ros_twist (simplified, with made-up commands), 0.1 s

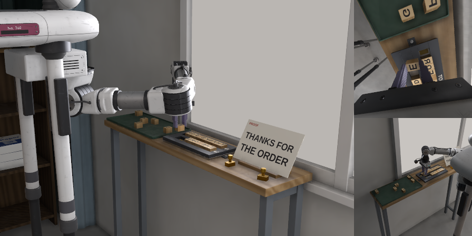R 680 -9 73, 0 1 -100, 100 -9 0, 31. Base. Camera -407 -1441 564, 58 77 -25, 80 -60 0

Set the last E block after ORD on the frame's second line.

twist: {linear: {x: -0.040, y: -0.137, z: -0.027}, angular: {x: -0.02, y: 0.02, z: 0.24}}
gripper: {position: 0.021}
cmd_vel: {linear: {x: 0.000, y: 0.000}, angular: {z: 0.00}}
